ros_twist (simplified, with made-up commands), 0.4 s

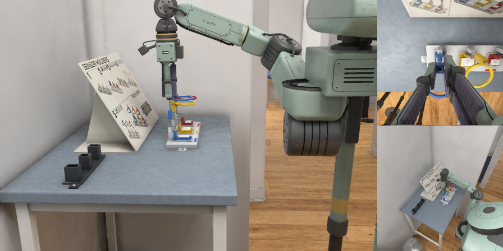R 578 -314 167, 0 0 -100, 0 -100 0, 12. Base. Camera 420 823 369, 8 -96 -26, -100 -8 -2

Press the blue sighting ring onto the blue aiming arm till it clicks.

twist: {linear: {x: 0.000, y: 0.000, z: -0.010}, angular: {x: 0.00, y: 0.00, z: 0.00}}
gripper: {position: 0.000}
cmd_vel: {linear: {x: 0.000, y: 0.000}, angular: {z: 0.000}}
